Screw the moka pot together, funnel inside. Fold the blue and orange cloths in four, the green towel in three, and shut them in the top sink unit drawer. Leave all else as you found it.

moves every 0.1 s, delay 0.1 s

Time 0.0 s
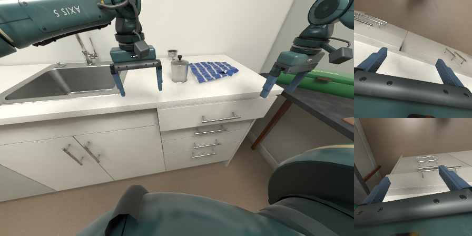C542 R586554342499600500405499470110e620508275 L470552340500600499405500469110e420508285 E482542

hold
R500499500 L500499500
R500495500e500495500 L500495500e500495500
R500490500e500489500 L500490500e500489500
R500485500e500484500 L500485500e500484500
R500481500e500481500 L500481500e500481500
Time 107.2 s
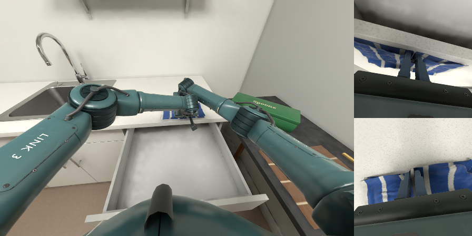C541 R506608406493584554599500512010e554560316 L508608378492579560401500487011e453539307 E494541

hold
hold
hold
hold
R501508500499500500490
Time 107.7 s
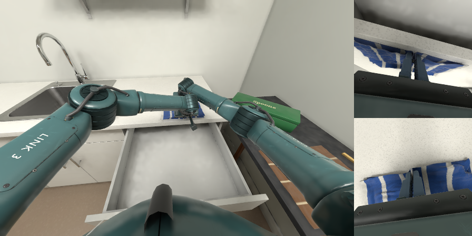C541 R506608407494584553599500513004e553560316 L508608379492579560401500487008e453539307 E494541

hold
hold
R501503500 L501504499
R501493499 L501495498
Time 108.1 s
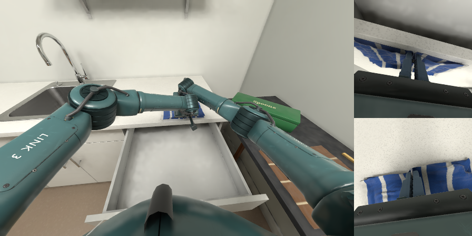C541 R506608406493584554599500513004e554560316 L508608378492580560401500487008e453539307 E494541

R501480497 L501481496
R501466495 L500466494
R501459492 L501458492
R501456490 L502456490
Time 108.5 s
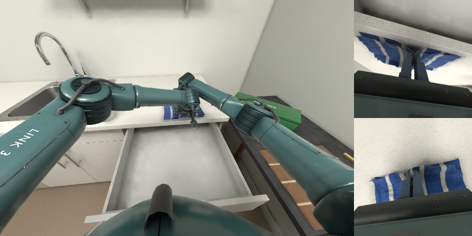C541 R506600404494585553599500513004e557557316 L508600376493580559401500487008e450534306 E494541

R502457489 L501456489
R501459488 L501458487
R501465489 L501464488
R501472491 L501472491
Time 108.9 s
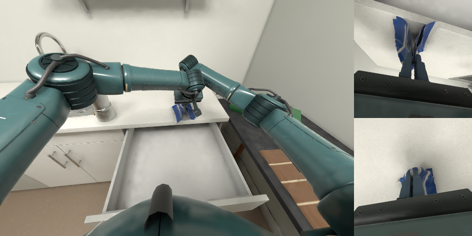C541 R507582400494585553599500513004e562550317 L509582372493580559401500487008e447523305 E494541

R501482494 L501482494
R500492497
hold
hold
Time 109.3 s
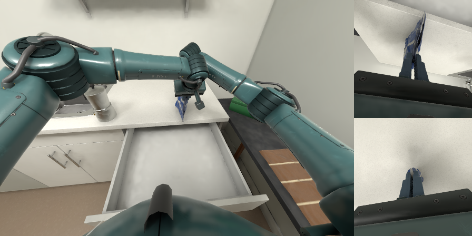C541 R507573397494585553599500513004e563547318 L509573369493581559401501487008e446518304 E494541

hold
L500500500
hold
R499501500
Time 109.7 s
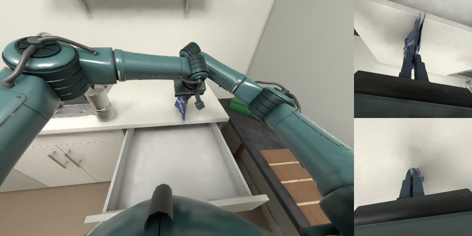C541 R507573397494585553599500512004e563547318 L509574369493581559401500487008e446518304 E494541

hold
R500501500
hold
hold
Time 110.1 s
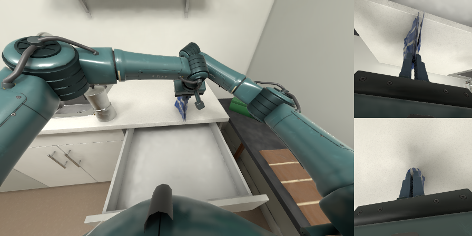C541 R507574397494585553599500513004e563547318 L509574369493581559401500487008e446518304 E494541

hold
hold
hold
hold
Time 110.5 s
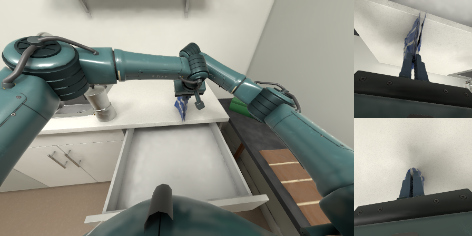C541 R507574397494585553599500513004e563547318 L509574369493581559401500487008e446518304 E494541

hold
hold
hold
hold
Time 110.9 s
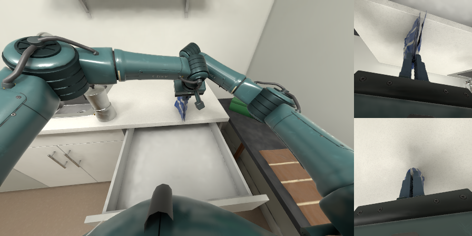C541 R507574397494585553599500513004e563547318 L509574369493581559401500487008e446518304 E494541

hold
hold
hold
hold
R505501490 L505501490
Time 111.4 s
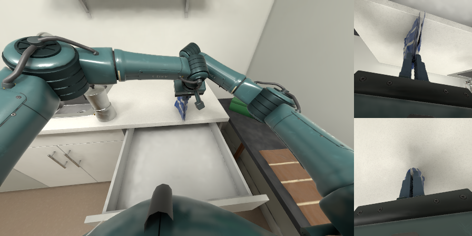C541 R507574397494585553599500513004e563547318 L509574369493581559401500487008e446518304 E494541

R511502478 L510501478500501500500
R517502467500501500500 L516501467
R520502460 L519502460
R522503455 L522503455500501500500
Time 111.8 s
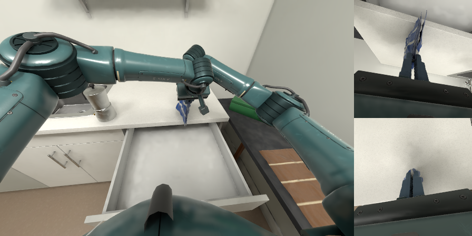C541 R511574389494584553599500512004e572550316 L513574361493580559401501488008e447516303 E494541

R523503453499501500500 L522503453
R523503453 L522503453
R522504455499501500500 L521504456
R520510459 L520509460500501500500
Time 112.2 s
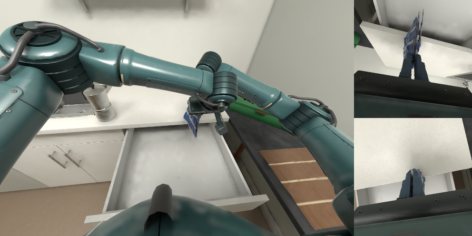C541 R521575370494584554599500511004e588554310 L522575341494580559401501489008e453513302 E494541

R517516465 L517516465
R512528477 L511528477
R506538488 L506538488499500500500
R502547496 L502546496
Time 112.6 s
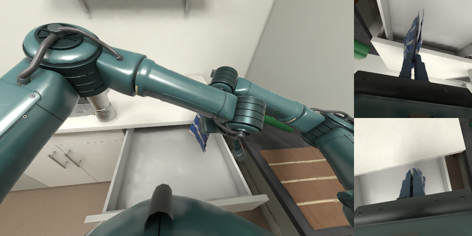C541 R528582355495585553599500510004e599558303 L529582327494580560401501490008e461515301 E494541

R500551498 L500550499
R499550500500500499500 L499549500500500499500e503538507
R497546500500500497500 L497546500500500497500e493546509
R491541499501500494500 L490541500500500494500e482542509
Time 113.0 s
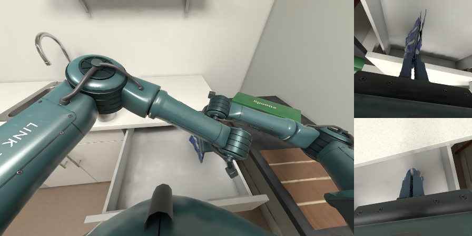C541 R528603354495585553599499510004e601567298 L530602326494580559401501490008e464527303 E494541

R483536498501500491500 L484536499501500491500e476529508
R475532498501500490500 L476532497501500489500
R469530497501500490500 L469529496501500489500
R464530496501500492500e456511514 L464529496501500491500
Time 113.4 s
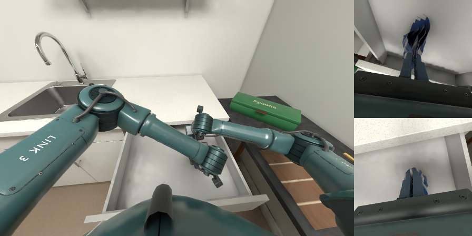C541 R522619353505584554599488510004e591574301 L523618325504580560401512490008e455540306 E494541

R462530496501500493500e455500517 L463530496500500493500
R464528497501500494500e455491518 L464529496500500494500
R466526497500500494500e455492514 L466527496501500494500
R469523496500500494500e455493510 L470524496501500494500
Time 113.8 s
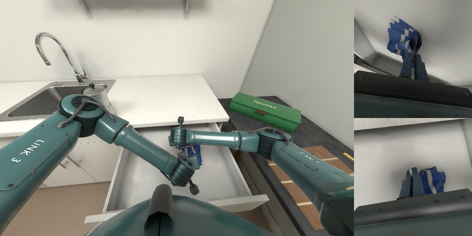C541 R506632352515582555597476510004e572575308 L508631323513578561403524490008e439547307 E494541

R474519497501500494500e458492508 L474519497500500494500
R481514498501500495500e467492505 L481514498500500495500e482505497
R486510499500500496500e476496501 L490511496500500495500e523473506
R492506499 L492507498e548455509
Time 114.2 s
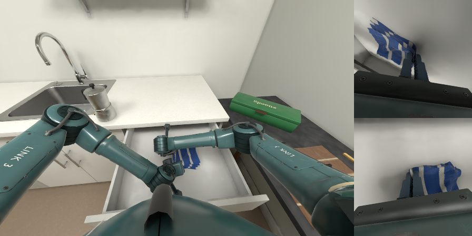C541 R495640350522580556594468509004e555572311 L497640322520576562406532490008e428552305 E494541

R497503500500500499500 L493502501e534469504
hold
L499500500
hold
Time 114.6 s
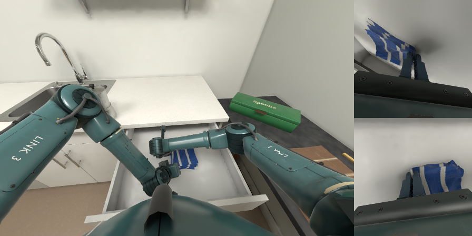C541 R492642350523580556593466509004e550573311 L494642322522575562407535491008e440540307 E494541

hold
hold
R501501500500500500523 L500500500500500500518
hold
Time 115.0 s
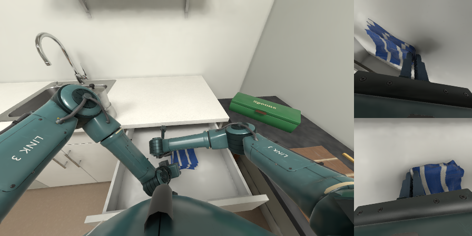C541 R493642350524580556593466509004e550573311 L494642322522575562407535490008e441540307 E494541

R500500500
hold
hold
hold
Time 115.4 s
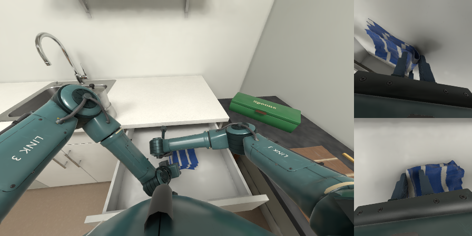C541 R493642350524580556593466509027e551573311 L495642322522575562407535490026e441540307 E494541

R496497500 L496497500500500501500e494499500
R488491499499500501500 L488491499500500502500e482497500
R482482497498501504500e493497501 L483482497499500504500e474489498
R482472496497501507500e500489505 L482473495497501507500e473480496
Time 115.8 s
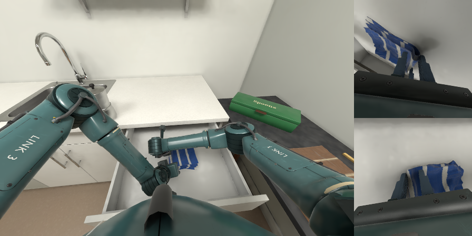C541 R492641350523580556593466510027e549572311 L493641322521576562406534490026e437539307 E494541

R488464494495501510500 L488464495494501510500e477473495
R496456494493501512500 L496456495492501512500e485468494
R502451494491501513500 L502452494491501513500e498458493
R506450494490501512500 L505451493491501512500
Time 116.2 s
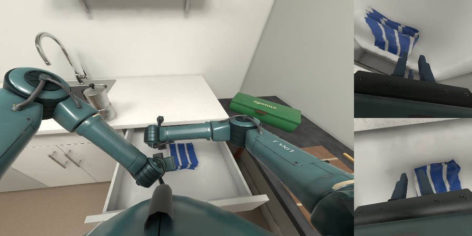C541 R486626348513586549597480510027e553566313 L487625320511583555403520489026e428529305 E494541

R511453492490497509510 L502454493491498508510
R516457491491491507500 L495457493490493502500
R523463490493483503500 L484464495491486495500
R531469488495475498500 L473469498491478487500
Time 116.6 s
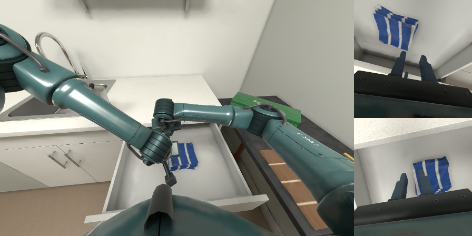C541 R489607345499593538599495514027e566558315 L488607317500589545401507486032e427510300 E494541

R537472486496468496500 L465473499491472482500e439493472
R539475486497465496500 L462475499491469481500
R541476486498464496500 L462476499491468482500
R542476485499464496500 L461476499490467482500
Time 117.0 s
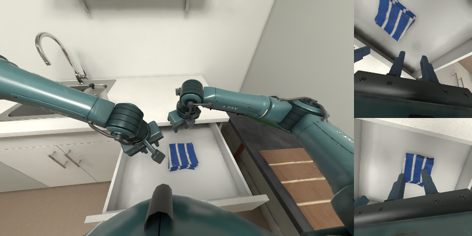C541 R505593339486595527582496557037e586551311 L474592316507594532419524447036e403507288 E494541

R542475485500463497500 L459475499488466483500
R541475485501463499500 L459475499487467484500
R541475485501464500500 L461475500487468485500e467511457
R541476486502465500500 L462475500486469486500e474509460
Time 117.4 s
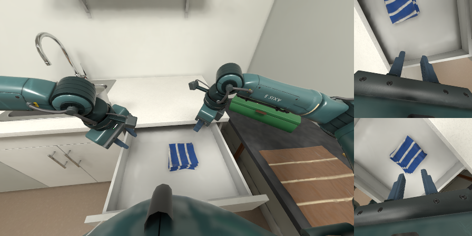C541 R522582332478596517541493591037e605546301 L457582316518596522462528412036e382511270 E494541

R535479488502469500500 L467479500486472489500e482510471
R528483490502474501500 L472483500488477491500e488510479
R519489494502483501500 L482489500492485494500
R509496498501492500500 L492495500
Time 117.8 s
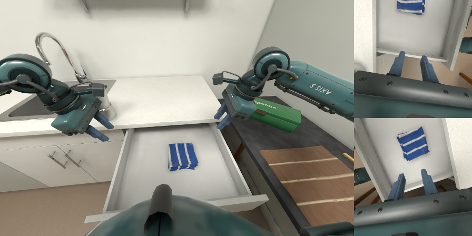C541 R537572327470595508497491600037e617543289 L442572316528595513505513401036e373516256 E494541

hold
hold
hold
E507499
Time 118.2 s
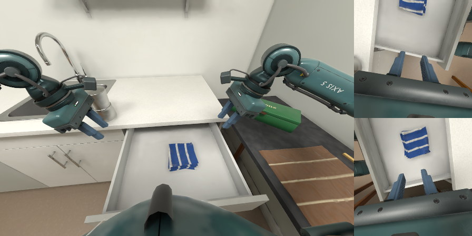C541 R540571326469595507489490599037e618542287 L440571316529595512510509401036e372517254 E494541

E526497
R500500500 E554494
E585490
E615487
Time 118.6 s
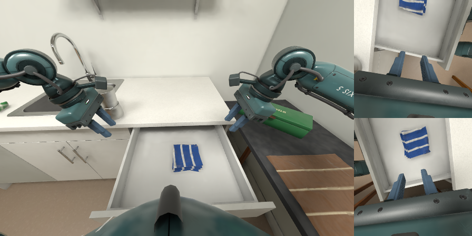C541 R548572322470595509498490599037e623543276 L448571320530595510501510400036e375517265 E499541

E639484
E655482
E661482
E658482
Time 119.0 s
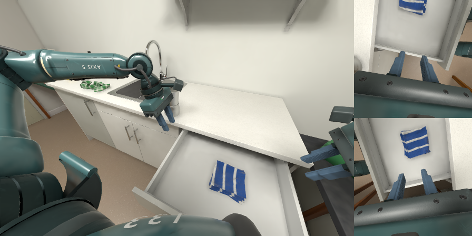C538 R583573291477595521542490590037e631544217 L493572333531595496458510410036e403518316 E525538

E647483
E626485
E598489
E563493
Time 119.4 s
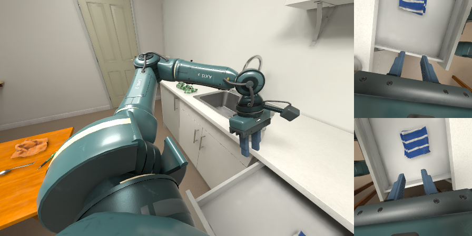C533 R603574219497595531591490539037e589545132 L564574311520595476408510461036e485519357 E567533

hold
hold
hold
hold
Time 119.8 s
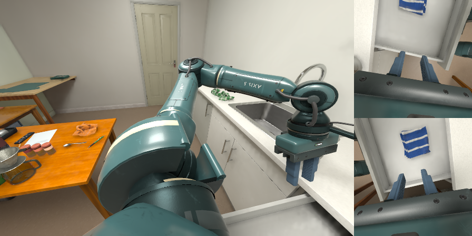C531 R599575197504595531598490519037e567546115 L580575295515595472402510481036e512520357 E579532

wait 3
B499502502
B497505507
B496510515
B494515523
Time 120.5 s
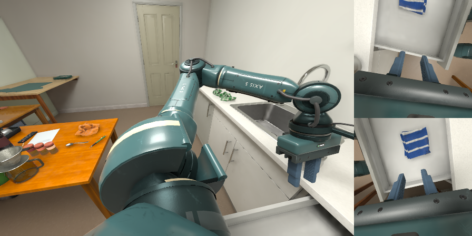C531 R599575196504595531598490518037e565546115 L580575294514595472402510482036e513520358 E580532

B491520530
B489525536
B487528542
B486531547
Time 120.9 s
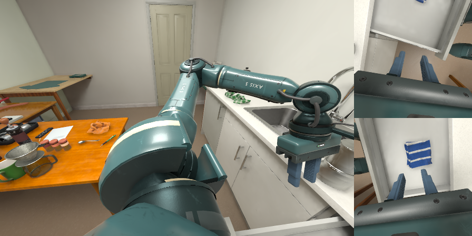C531 R599575196504595531598490518037e566546117 L580575294514595472402510482036e511520359 E580532

B485534551
B484536553
B483536555
B483536555
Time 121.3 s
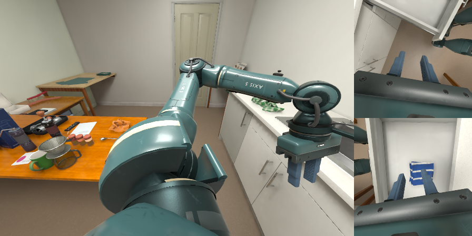C531 R599575196504595531598490518037e566546114 L580575294514595472402510482036e513520357 E580532

B483536555
B484535553
B484534551
B485532547
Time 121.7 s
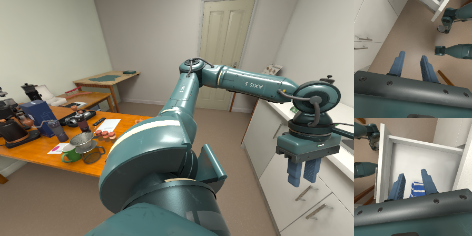C531 R599575196504595531598490518037e566546114 L580575294515595472402510482036e513520357 E580532

B487529543
B489525538
B491520532
B493516524
